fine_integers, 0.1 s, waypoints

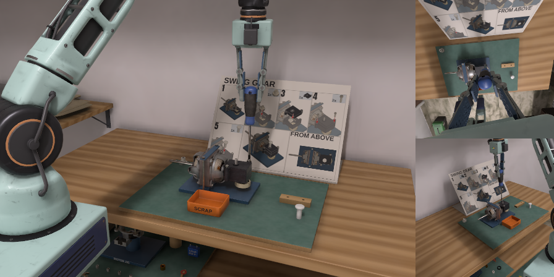R 568 -257 288, 1 -1 -100, 10 -99 1, 31. Base. Camera -453 -464 533, 90 29 -34, 30 -95 0
56846,-25687,28755,31299,1569,161,3061,0,0,0

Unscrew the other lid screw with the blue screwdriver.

56690,-25512,28359,27230,15825,-43,148,13,-7,1
